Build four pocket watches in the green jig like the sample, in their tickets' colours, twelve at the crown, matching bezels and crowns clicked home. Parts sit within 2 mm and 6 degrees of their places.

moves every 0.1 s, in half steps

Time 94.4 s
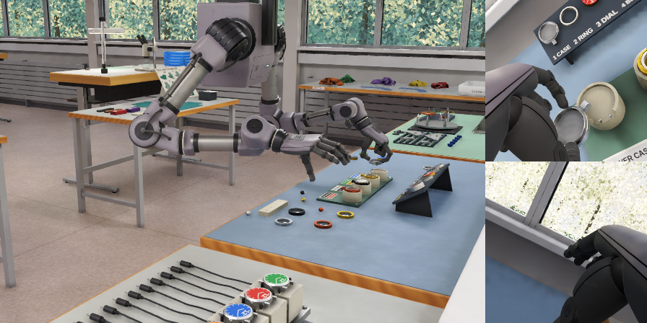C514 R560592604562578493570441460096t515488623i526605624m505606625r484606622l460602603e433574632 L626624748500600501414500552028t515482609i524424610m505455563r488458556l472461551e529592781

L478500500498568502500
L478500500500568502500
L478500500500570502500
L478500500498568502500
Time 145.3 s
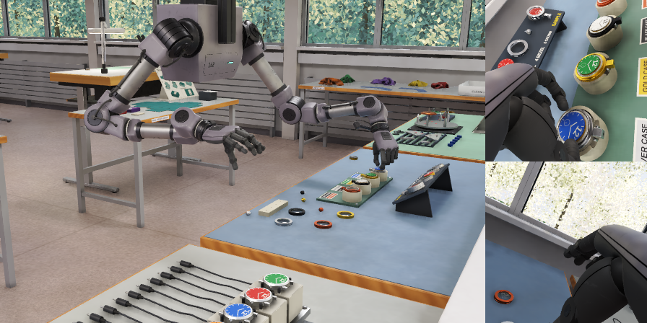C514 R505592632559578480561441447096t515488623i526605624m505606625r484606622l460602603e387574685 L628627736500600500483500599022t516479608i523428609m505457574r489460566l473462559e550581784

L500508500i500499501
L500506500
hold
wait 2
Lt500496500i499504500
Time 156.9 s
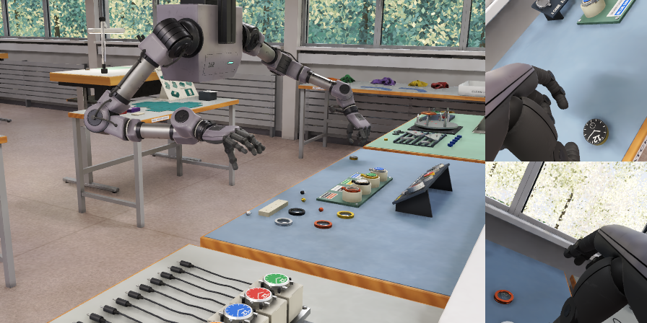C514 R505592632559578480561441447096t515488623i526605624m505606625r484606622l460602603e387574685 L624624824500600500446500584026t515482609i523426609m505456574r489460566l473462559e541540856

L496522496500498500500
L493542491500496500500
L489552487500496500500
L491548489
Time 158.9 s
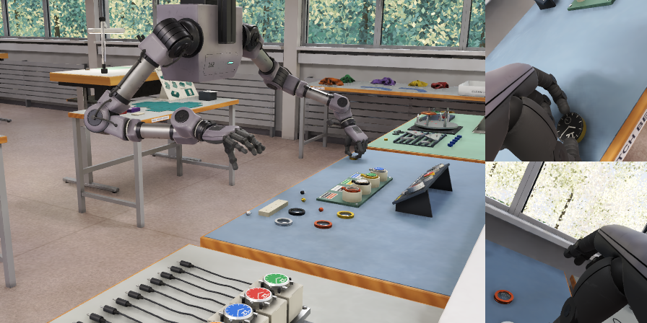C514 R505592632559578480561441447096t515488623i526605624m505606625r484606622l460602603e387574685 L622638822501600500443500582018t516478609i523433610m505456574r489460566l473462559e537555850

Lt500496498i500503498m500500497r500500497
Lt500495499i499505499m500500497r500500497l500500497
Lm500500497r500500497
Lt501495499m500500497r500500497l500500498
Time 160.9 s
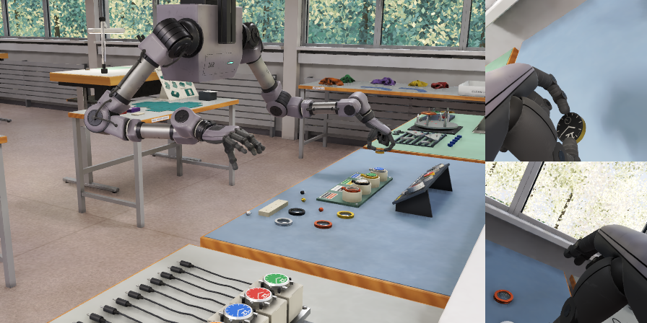C514 R505592632559578480560441447096t515488623i526605624m505606625r484606622l460602603e387574686 L641623789500600499402500519018t515477609i523433610m505455563r488458556l472460551e540581815

L532500441502462500500
L520502462502476500500
L508502481502488500500
hold
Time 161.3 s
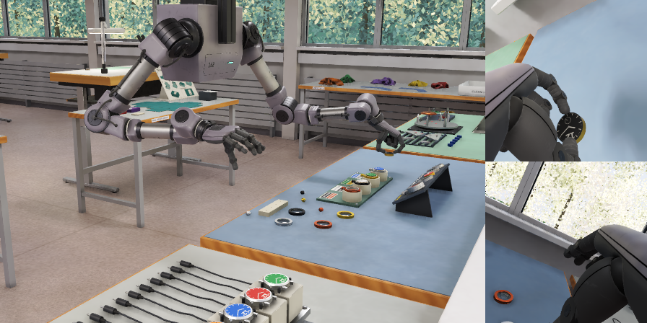C514 R505592631559578480560441447096t515488623i526605624m505606625r484606622l460602603e387574686 L647623777500600500400500493018t515477609i523433610m505455563r488458556l472460551e544583798

L500502500
hold
hold
hold
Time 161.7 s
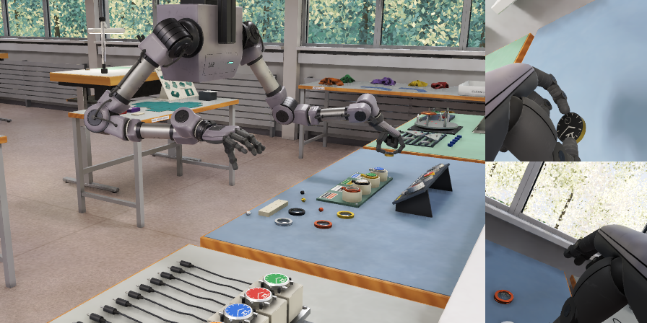C514 R505592632559578480561441447096t515488623i526605624m505606625r484606622l460602603e387574685 L647623777500600500400500493018t515477609i523433610m505455563r488458556l472460551e544583798

B500498498
B496491490
B491479477
B485467463
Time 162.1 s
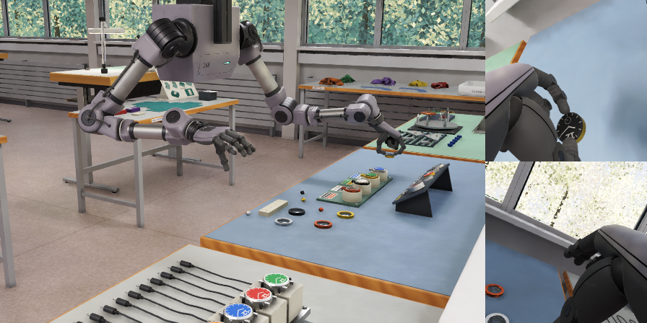C514 R494592626558578478558441444096t515488623i526605624m505606625r484606622l460602603e382574685 L644623765500600500400500497018t515477609i523433610m505455563r488458556l472460551e543583792

B480458452
B475451444
B473447440
B472444437
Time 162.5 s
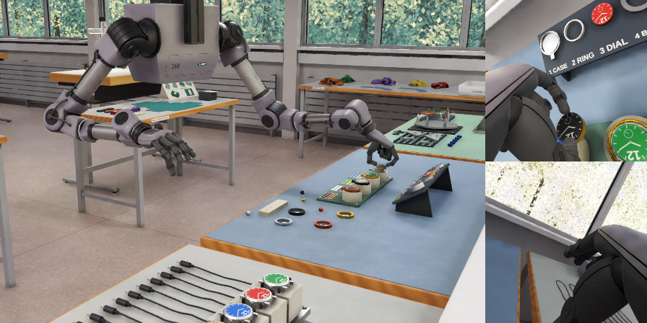C514 R453592610553578468547441435096t515488623i526605624m505606625r484606622l460602603e354574688 L624623721500600500401500515018t515477609i523433610m505455563r488458556l472460551e530583767

B473446439
B475450442
B479458451
Lt502495498i499506497m500500499r500499499l500499500 B484466461
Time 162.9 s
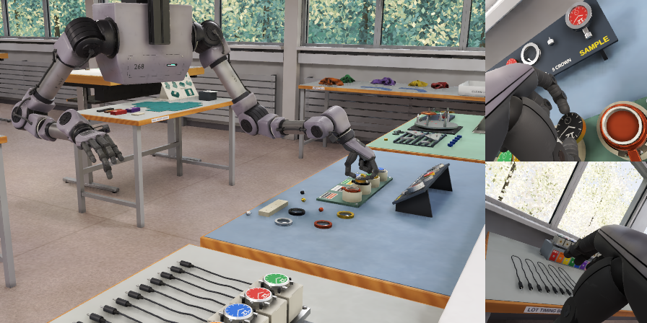C514 R411592601547578460536441428096t515488623i526605624m505606625r484606622l460602603e325574695 L598623683500600501405499531018t515477609i523433610m505455563r488458556l472460551e512583742

B489477474
B495489486
hold
hold
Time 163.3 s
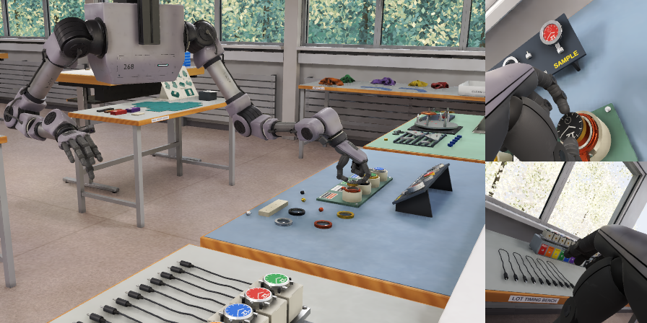C514 R402592601546578458533441426096t515488623i526605624m505606625r484606622l460602603e317574698 L591623675500600501406500534018t516477609i523433610m505455563r488457555l472460551e507583736

hold
hold
hold
hold
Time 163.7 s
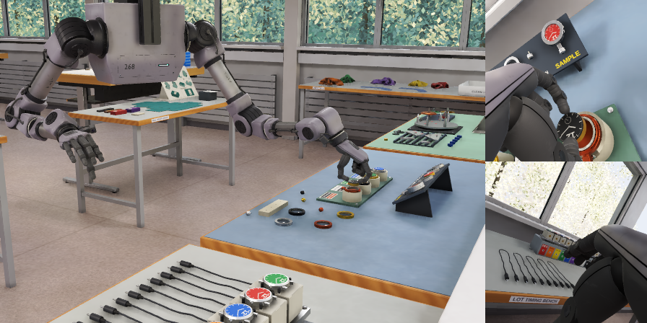C514 R403592601546578458533441426096t515488623i526605624m505606625r484606622l460602603e318574698 L592623676500600500406500534018t516477609i523433610m505455563r488457555l472460551e507583736

hold
hold
L498510500500502500500
L496518500
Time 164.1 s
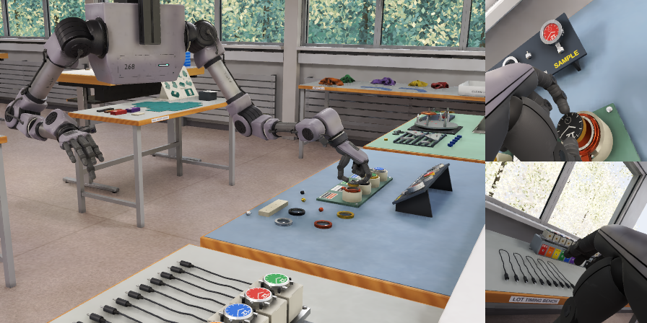C514 R403592601546578458533441426096t515488623i526605624m505606625r484606622l460602603e317574698 L592624675500600500406500535018t516477609i523433610m505455563r488457555l472460551e507583736

L496518500
L498514500
L500510500
L500508500
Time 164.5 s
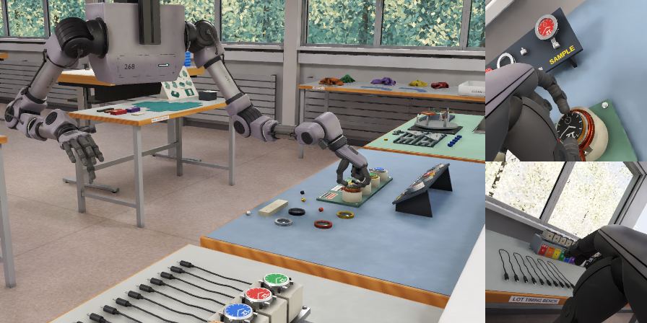C514 R403592601546578458533441426096t515488623i526605624m505606625r484606622l460602603e317574698 L592627675500600500406500535018t516477609i523433610m505455563r488457555l472460551e506584736

L500506500
L500506500
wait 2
Lt501497499i500504498
Lt500499500i500502500
Lt500501500i500499500
L500500500
Lt500501500i500498500
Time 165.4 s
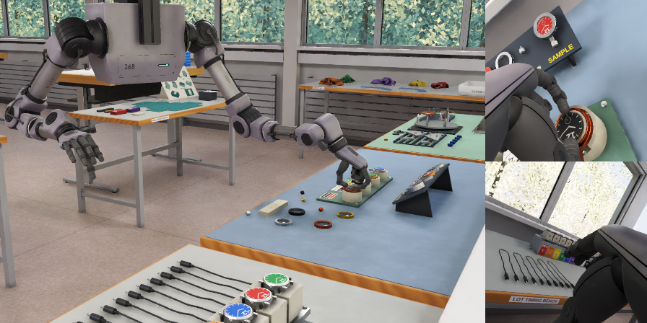C514 R403592601546578458533441426096t515488623i526605624m505606625r484606622l460602603e317574698 L592628675500600500406500535019t516478609i523433610m505455563r488457555l472460551e506584736

Lt500502500i500497500m500500501r500501501l500500501
Lt500505500i501494500m500501505r500501505l500501504
Lt500504500m500501506r500502507l501503505
Lt499502500m500500506r500502507l501502506
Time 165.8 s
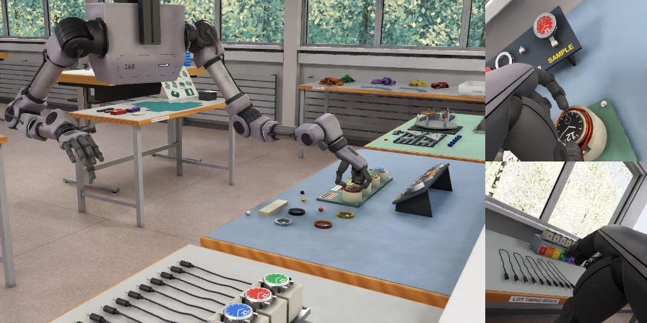C514 R403592601546578458533441426096t515488623i526605624m505606625r484606622l460602603e317574698 L592628675500600500406500535026t516482609i523426610m505456568r489459561l473462555e506584736

Lm500500506r500501505
Lm500500505r500500503l500500503
Lr500500502
hold
Lm500500501
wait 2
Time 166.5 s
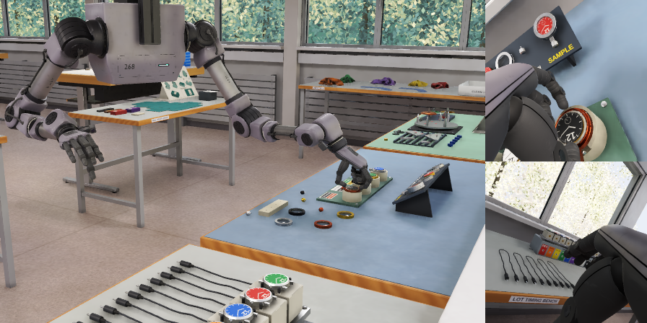C514 R403592601546578458533441426096t515488623i526605624m505606625r484606622l460602603e317574698 L592628675500600500406500535026t515482609i523426610m505456574r489460566l473462559e506584736

L500496500t500502500i500497500
L500494500t500506504i500493504
L500490500i500494505
L500488500t500504504
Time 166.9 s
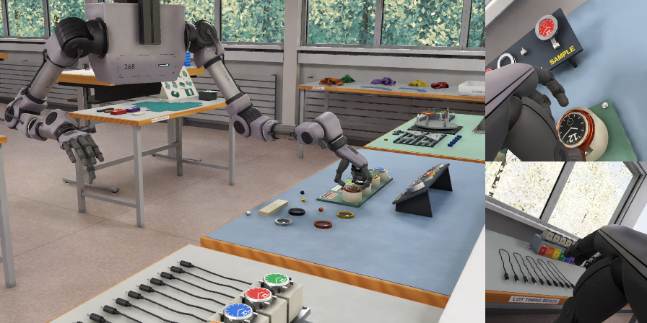C514 R403592601546578458533441426096t515488623i526605624m505606625r484606622l460602603e317574698 L592627675500600500406500535034t515487612i524420614m505456574r489460566l473462559e506584736

L499488494500502500500
L493490485498506500500
L481494466498510500500
L469498447500514500500
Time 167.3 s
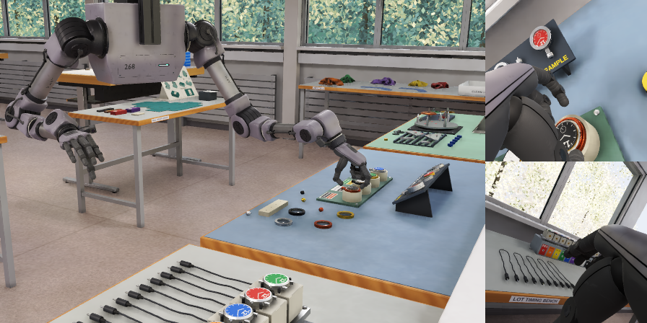C514 R403592601546578458533441426096t515488623i526605624m505606625r484606622l460602603e317574698 L589625670500600500408500540036t515489614i524419615m505456574r489460566l473462559e505584734

L457500424500522500500
L449500407500526500500
L444500396500530500500
L442500392500530500500
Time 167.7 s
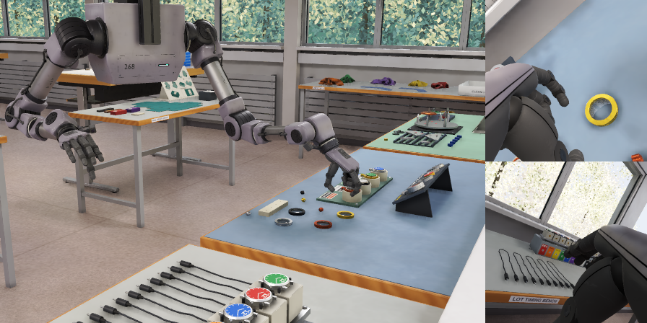C514 R403592601546578458533441426096t515488623i526605624m505606625r484606622l460602603e318574698 L578625650500600500418500558036t515489614i524419615m505456574r489460566l473462559e499585720

L444500394500530500500
L444500396500530500500
L451500409500526500500
L459500428500520500500
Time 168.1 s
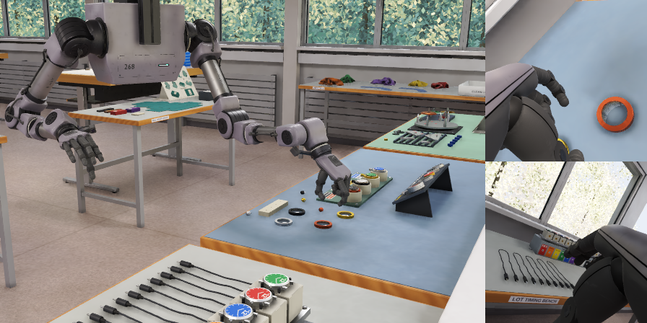C514 R403592601546578458533441427096t515488623i526605624m505606625r484606622l460602603e318574698 L568625630500600500431500572036t515489614i524419615m505456574r489460566l473462559e494581705

L471500449500514500500
L483500468498510502500
L491500485
hold
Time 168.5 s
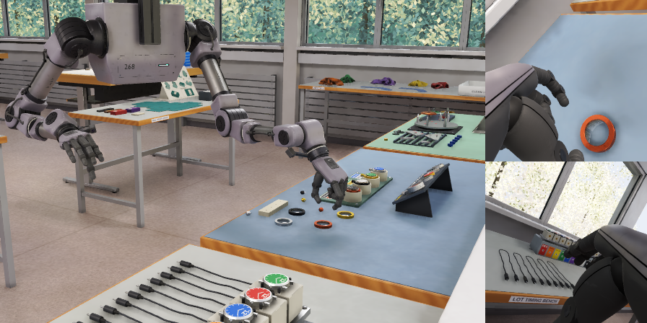C514 R403592601546578458533441426096t515488623i526605624m505606625r484606622l460602603e317574698 L563625622500600500437500577036t515489614i524419615m505456574r489460566l473462559e492578699

hold
hold
L502500502
hold
L504500502
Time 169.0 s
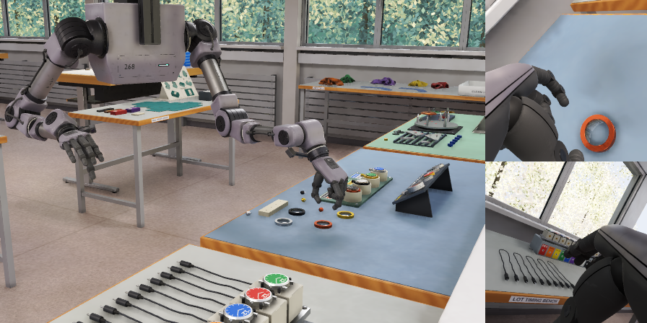C514 R403592601546578458533441426096t515488623i526605624m505606625r484606622l460602603e317574698 L563625622499600500437500577036t515489614i524419615m505456574r489460566l473462559e492578699

hold
hold
hold
L494522495
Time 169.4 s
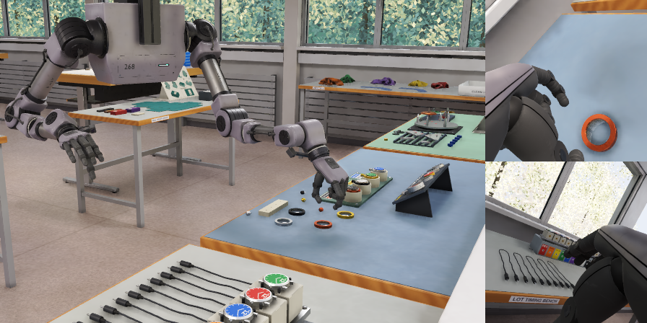C514 R403592601546578458533441426096t515488623i526605624m505606625r484606622l460602603e317574698 L563625623499600500437500577036t515489614i524419615m505456574r489460566l473462559e493578700

L489542491502500498500
L485552489
L487548489
L493538493
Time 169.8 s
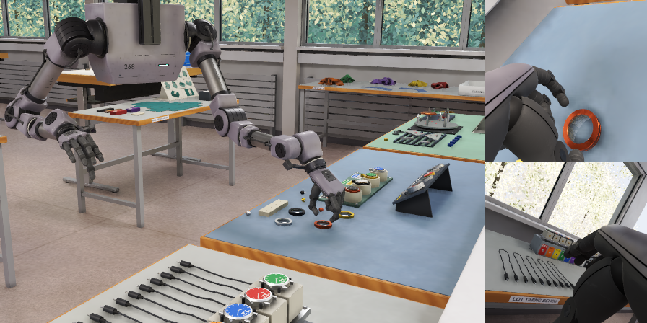C514 R403592601546578458533441426096t515488623i526605624m505606625r484606622l460602603e317574698 L561635620500600501437499577036t515489614i524419615m505456574r489460566l473462559e491578698

L496524498
L500512500
L500508500
hold
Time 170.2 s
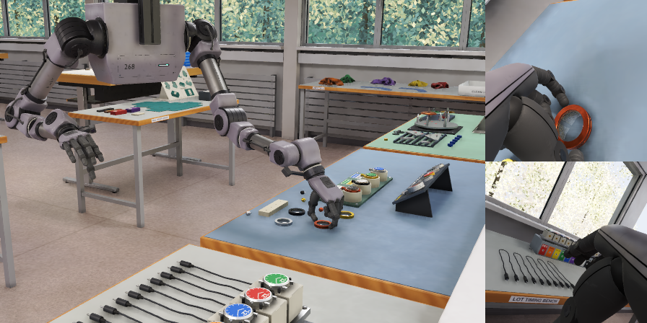C514 R403592601546578458533441426096t515488623i526605624m505606625r484606622l460602603e317574698 L561638620500600501437500577036t515489614i524419615m505456574r489460566l473462559e491577697

hold
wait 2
L498502498t501500499
hold
hold
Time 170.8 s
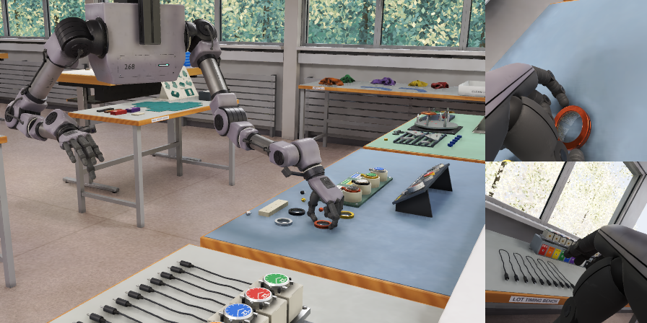C514 R403592601546578458533441426096t515488623i526605624m505606625r484606622l460602603e317574698 L561638620500600500437500577036t516489613i524419615m505456574r489460566l473462559e491577697

Li500499500
Lt500500501
hold
Lt500496495i500503495
Lt500495495i500505495
Lt500495496i500505497
Lt500495499i500505499
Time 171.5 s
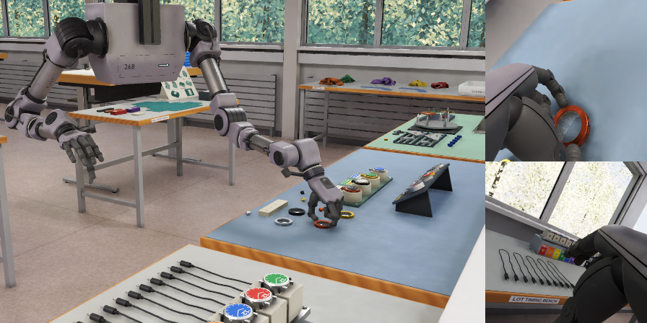C514 R403592601546578458533441426096t515488623i526605624m505606625r484606622l460602603e317574698 L560639620500600501437500577029t516484609i524423610m505456574r489460566l473462559e491577697

Lt500497500i500505500
Lt500495499i500503499m500500499
Lt500493499i500503499m500500497r500500498l500500498
Lr500500497
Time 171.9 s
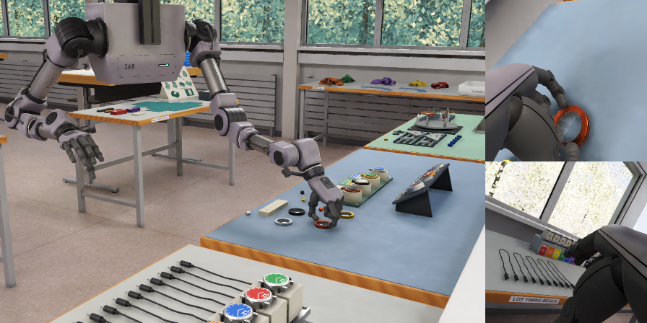C514 R403592601546578458533441426096t515488623i526605624m505606625r484606622l460602603e317574698 L560638620500600501437500577027t515483609i524424610m505456573r489460565l473462559e491577697

Li500505499m500500497r500500497l500500497
Li499506498m500500497r500500497
Lt501493498i499507498m500500497l500500498
Lt501492498m500500497r500499497l500499498
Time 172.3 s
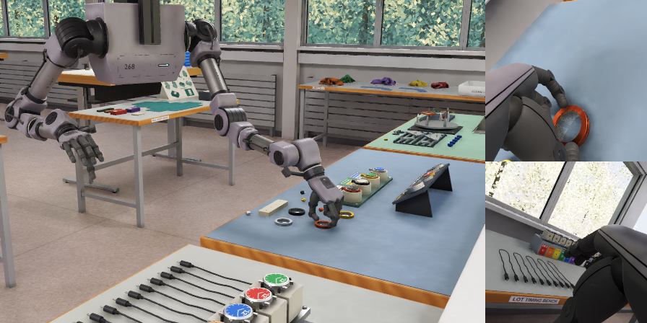C514 R403592601546578458533441426096t515488623i526605624m505606625r484606622l460602603e317574698 L560638620500600501437500577027t515482609i524424610m505456569r489460561l473462555e491577697

Lt501491498i499508497m500500497
L500498500
L500494500t501490498i499510497m500500497r500499498l500499498
L500486500498500500500
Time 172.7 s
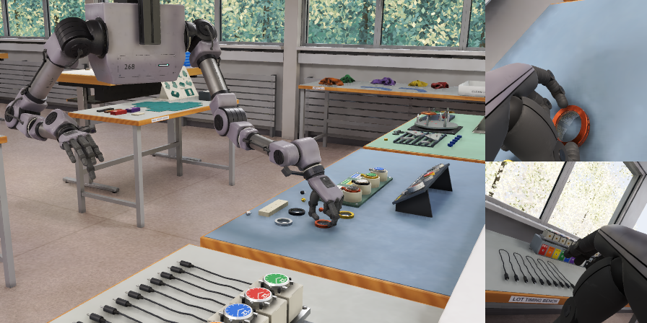C514 R403592601546578458533441426096t515488623i526605624m505606625r484606622l460602603e317574698 L560638620500600500437500577027t515482609i524424610m505456565r488458558l472461553e491577697

L500476500
L503464506t502490497m500499498r500499498l500499498
L509452515500502502500
L519446534500506502500
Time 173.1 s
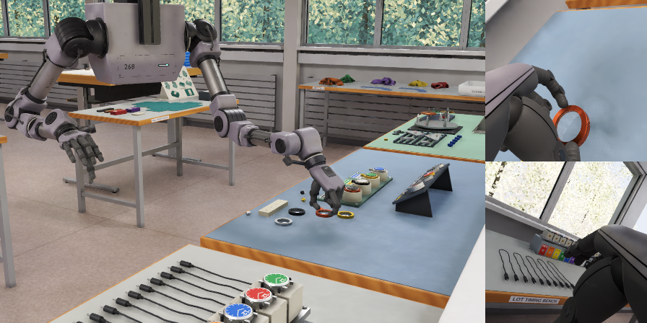C514 R402592601546578458533441426096t515488623i526605624m505606625r484606622l460602603e317574698 L561630621500600499437500578027t515482609i524424610m505455563r488457556l472460551e491579699

L533450555502510500500
L545464577502514500500
L553482592500518500500
L558492602500520500500
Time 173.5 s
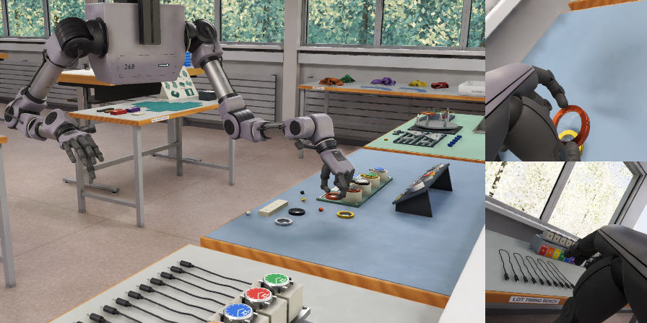C514 R403592601546578458533441426096t515488623i526605624m505606625r484606622l460602603e317574698 L572622640500600500447500585027t515482609i524424610m505455563r488457556l472460551e499582712

L560498606500520502500
L562500606500518502500
L560500604500518500500
L553500594500518500500
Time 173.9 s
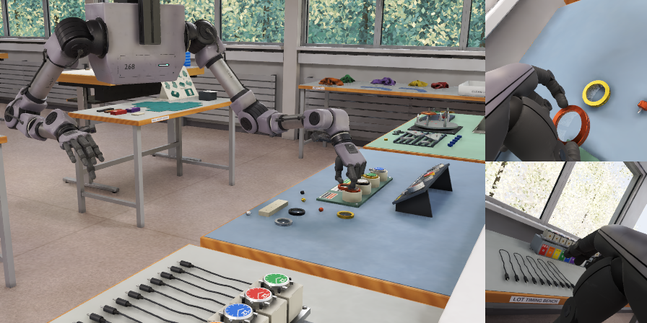C514 R403592601546578458533441426096t515488623i526605624m505606625r484606622l460602603e317574698 L585622663500600500460500592027t515482609i524424610m505455563r488457556l472460551e512580733

L546500581500514502500
L534498560500510502500
L522500538500508500500
L512500521
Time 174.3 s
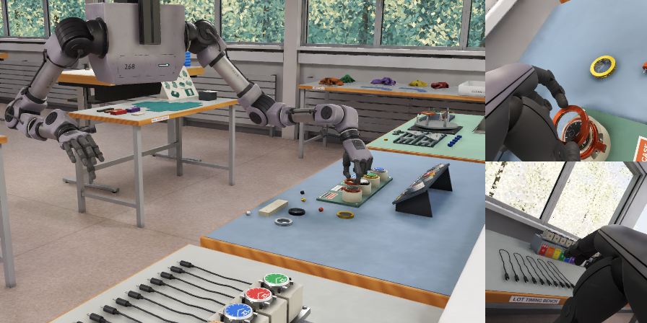C514 R403592601546578458533441426096t515488623i526605624m505606625r484606622l460602603e317574698 L591622674500600500467500594027t515482609i524424610m505455563r488457556l472460551e519575744

hold
L502500502
hold
hold
L500510500
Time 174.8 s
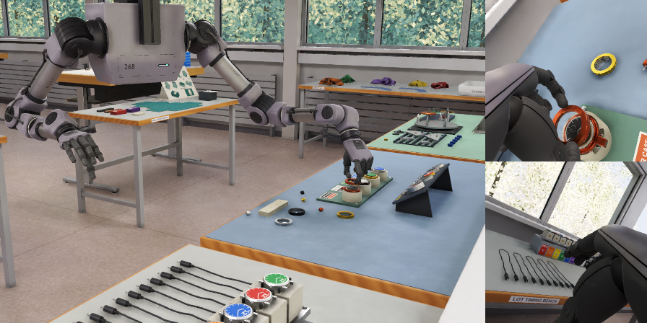C514 R403592601546578458533441426096t515488623i526605624m505606625r484606622l460602603e317574698 L592622675500600500467500594027t515482609i524424610m505455563r488457556l472460551e520574745

L500518500
L500518500
L500514500
L500510500
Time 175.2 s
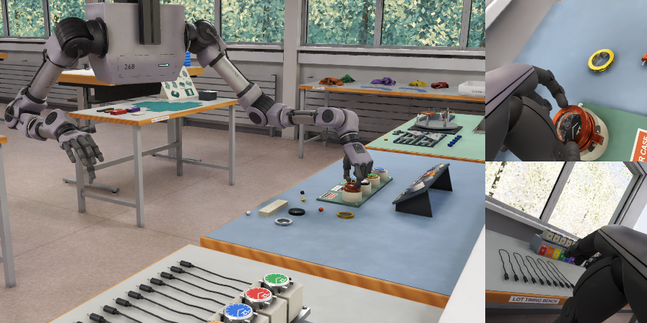C514 R403592601546578458533441426096t515488623i526605624m505606625r484606622l460602603e317574698 L592625675500600500467500594027t515482609i524424610m505455563r488457556l472460551e519575744

L500508500
L500508500
L500506500
hold
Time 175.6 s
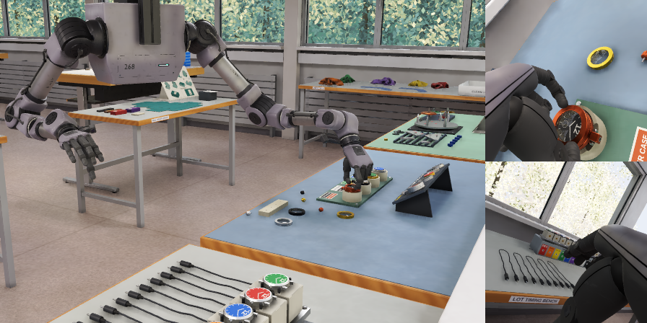C514 R403592601546578458533441426096t515488623i526605624m505606625r484606622l460602603e317574698 L592627675500600500467500594027t515482609i524424610m505455563r488457556l472460551e519575743

hold
L496504500t502483495i498517493m500500501r500500501l500501501
L492506501t503473491i498525488
L492512501t504470489i498528485
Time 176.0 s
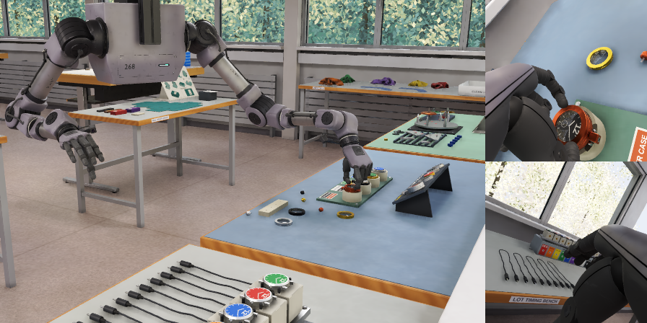C514 R403592601546578458533441426096t515488623i526605624m505606625r484606622l460602603e317574698 L591627675500600500467500594027t515481609i524424610m505455563r488457557l472460552e518576744

L494518503r500500499
L492526503m500500499l500499499
L491532505i498527487
L489538507
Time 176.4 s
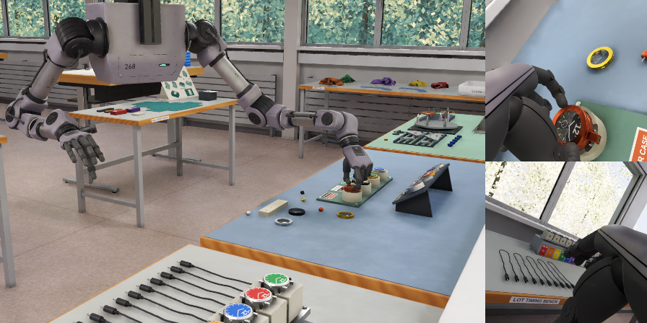C514 R403592601546578458533441426096t515488623i526605624m505606625r484606622l460602603e318574698 L592628675501600500467501594028t515483608i524424609m505455563r488457556l472460551e518576744

L487542507
L487542507
L487540507
L489530505
L491520505
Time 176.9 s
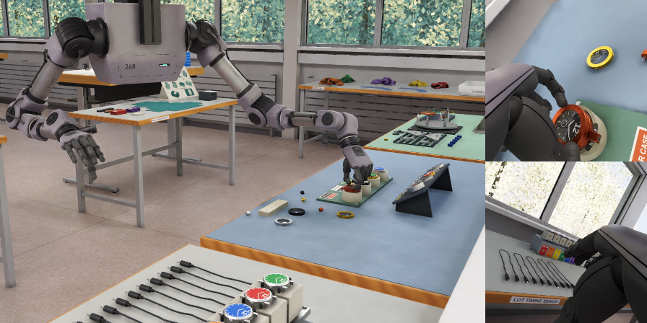C514 R403592601546578458533441426096t515488623i526605624m505606625r484606622l460602603e318574698 L592628675501600500467501594028t516482608i524424608m505455563r488457556l472460551e518576744

L494510499t503469490i498528488
L496502496
L498500496
L498500496500498500500
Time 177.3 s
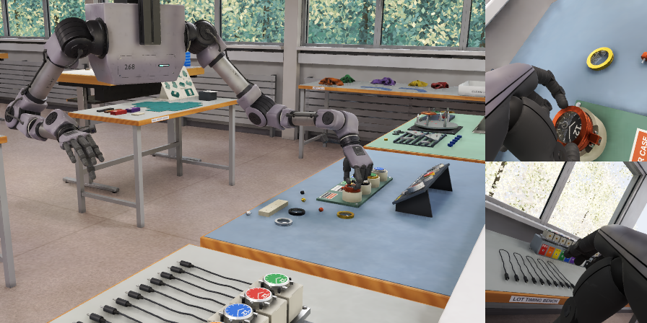C514 R403592601546578458533441426096t515488623i526605624m505606625r484606622l460602603e317574698 L592627675500600500467499594028t514483610i523425610m505455563r488457556l472460551e519575743

L498498496t504470488i498525488
L498496498498498500500t504471488i498524488
L500498502498498500500t504473489i498523489
L500500504t505474490i498522490
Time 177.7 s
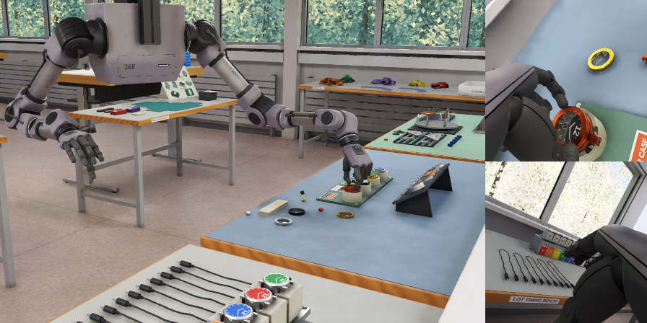C514 R403592601546578458533441426096t515488623i526605624m505606625r484606622l460602603e317574698 L591627675500600500465500594027t513482610i523425610m505455563r488457556l472460551e518576744

Lt505475490i498521490
hold
Lt504476491
hold
L500502502
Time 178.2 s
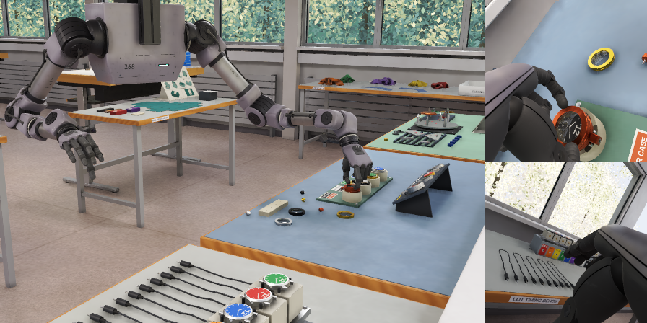C514 R403592601546578458533441426096t515488623i526605624m505606625r484606622l460602603e317574698 L591627675500600500465500594027t514482610i523425610m505455563r488457556l472460551e518576744

L498504504
L497504508i498520491
hold
L497500506i498522490
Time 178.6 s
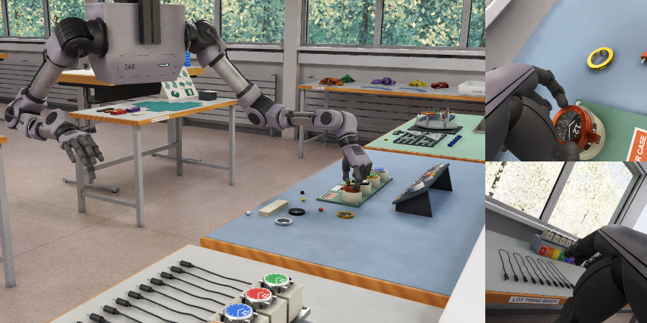C514 R403592600546578458533441426096t515488623i526605624m505606625r484606622l460602603e317574698 L591627675500600499465501594027t515481609i524424610m505455563r488457556l472460551e518576745

L500498504t504476491i498524489
L500498504t505471488i498528485
L500500500t505470487i498529484
L500500496
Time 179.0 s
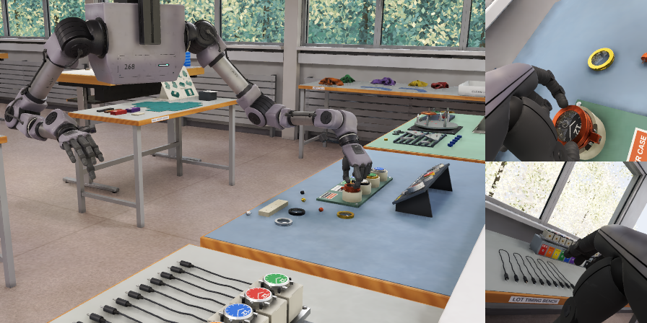C514 R403592601546578458533441426096t515488623i526605624m505606625r484606622l460602603e317574698 L591626676500600500465500594027t515481610i524424610m505455563r488457556l472460551e518576745

hold
L502500498t505471488i498527486
Lt505472489i498526487
Lt504473489i498525488
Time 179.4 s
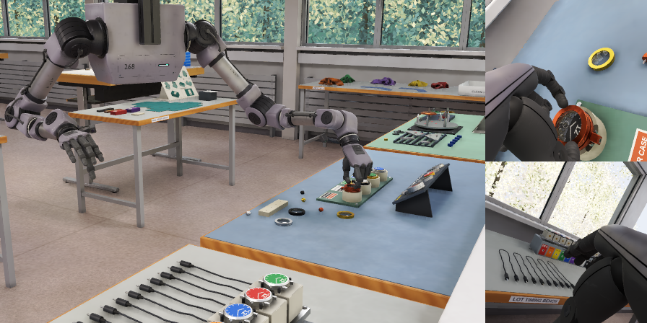C514 R403592601546578458533441426096t515488623i526605624m505606625r484606622l460602603e317574698 L591627675500600500465500594027t515481610i524424610m505455563r488457556l472460551e518575744

Lt504476490i498523489
L500496500500502500500t503480493i498519492
L502490500500504500500t503483494i498517493
L502490500t503485495i499515494
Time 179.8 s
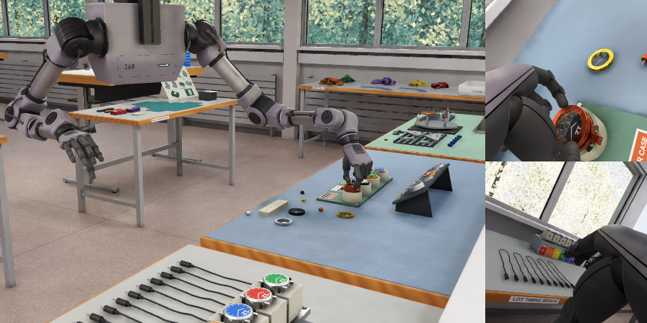C514 R403592601546578458533441426096t515488623i526605624m505606625r484606622l460602603e317574698 L591626675500600500466500594027t515481610i524424610m505455563r488457556l472460551e519575744

L502492500t503486496i499514495
L500498500t502487496i499513495
L500504500i499512496
L500510500t501488497
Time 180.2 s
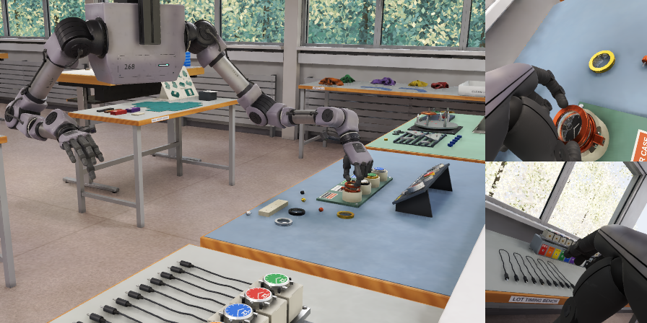C514 R403592601546578458533441426096t515488623i526605624m505606625r484606622l460602603e317574698 L592625675500600500467500594027t516482609i524424610m505455563r488457556l472460551e519575744

L500512500i499511496
L500510500t501489497
L500508500
hold
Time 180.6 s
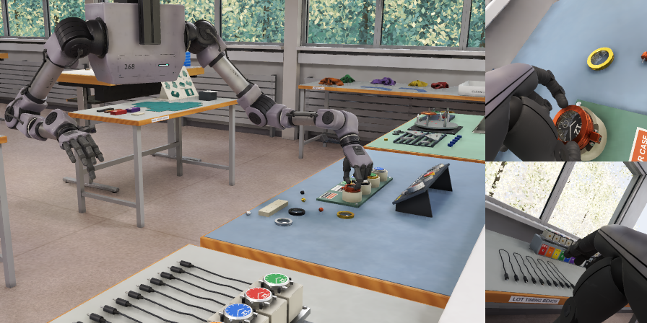C514 R403592601546578458533441426096t515488623i526605624m505606625r484606622l460602603e317574698 L592627675500600500467500594027t516482609i524424610m505455563r488457556l472460551e519575744

hold
L496504502t502486497i499513495m500500501
L492506501t502478493i498521490r500500501l500501501
L492512501t504470488i498528485
